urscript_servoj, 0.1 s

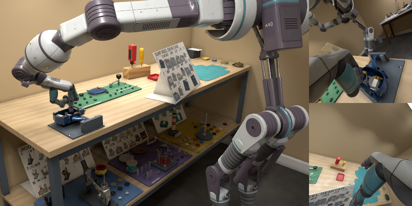R joints 120 21 -63 112 70 -114 81, 597 67 567, 0 0 -100, 100 0 0, 119, tips 21 -14 152, 30 130 154, 6 130 155. L joints 92 86 -112 54 -34 101 32, 327 789 66, -6 -26 -96, 20 94 -27, 0, tips 29 -54 100, 26 -60 154, 8 -54 93. Torso joints 499. Base. Camera -923 989 584, 83 -42 -37, -44 -90 3
servoj([2.0863, 0.3642, -1.0957, 1.9563, 1.2255, -1.9844, 1.4106]) # right
rq_move(0) # right
set_thumb([0.021, -0.014, 0.152]) # right
set_index([0.030, 0.130, 0.154]) # right
set_middle([0.006, 0.130, 0.155]) # right
servoj([1.6068, 1.5012, -1.9604, 0.9458, -0.5959, 1.7689, 0.5667]) # left
rq_move(255) # left
set_thumb([0.029, -0.054, 0.100]) # left
set_index([0.026, -0.060, 0.154]) # left
set_middle([0.008, -0.054, 0.093]) # left
set_torso([0.499])
set_base([0.000, 0.000, 0.0000])

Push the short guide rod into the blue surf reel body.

servoj([2.0871, 0.3648, -1.0946, 1.9586, 1.2268, -1.9858, 1.4121]) # right
servoj([1.5903, 1.4930, -1.9651, 0.9373, -0.5819, 1.7604, 0.5520]) # left
set_thumb([0.029, -0.054, 0.099]) # left
set_index([0.025, -0.060, 0.154]) # left
set_base([0.000, 0.000, -0.0002])
